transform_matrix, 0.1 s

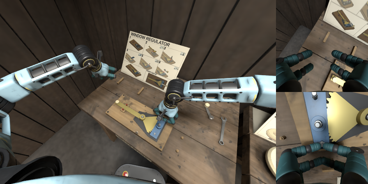R 402 -83 844, 0 0 -100, 51 86 0, 3, tips 19 -9 109, 19 10 109, -19 4 106, -19 -4 106. L 561 267 945, 49 -4 -87, 6 -99 8, 40, tips 19 28 112, 19 -28 112, -19 -28 112, -19 28 112. Base. Camera 129 14 1369, 62 10 -77, 17 -99 0
right matrix: -0.857 0.515 -0.003 0.402 0.515 0.857 -0.002 -0.083 0.001 -0.004 -1.000 0.844; gripper: 0.003; thumb: 0.019 -0.009 0.109; index: 0.019 0.010 0.109; middle: -0.019 0.004 0.106; ring: -0.019 -0.004 0.106
left matrix: 0.868 0.060 0.492 0.561 0.092 -0.995 -0.041 0.267 0.487 0.081 -0.870 0.945; gripper: 0.040; thumb: 0.019 0.028 0.112; index: 0.019 -0.028 0.112; middle: -0.019 -0.028 0.112; ring: -0.019 0.028 0.112
base: 0.000 0.000 0.000

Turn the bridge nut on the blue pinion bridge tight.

right matrix: -0.839 0.545 -0.004 0.402 0.545 0.839 -0.003 -0.084 0.002 -0.005 -1.000 0.843; gripper: 0.000; thumb: 0.019 0.009 0.091; index: 0.019 -0.014 0.081; middle: -0.019 -0.015 0.084; ring: -0.019 0.014 0.084
left matrix: 0.869 0.060 0.492 0.561 0.092 -0.995 -0.041 0.267 0.487 0.080 -0.870 0.945; thumb: 0.019 0.029 0.112; index: 0.019 -0.028 0.113; middle: -0.019 -0.029 0.113; ring: -0.019 0.029 0.112
base: 0.000 0.000 0.001
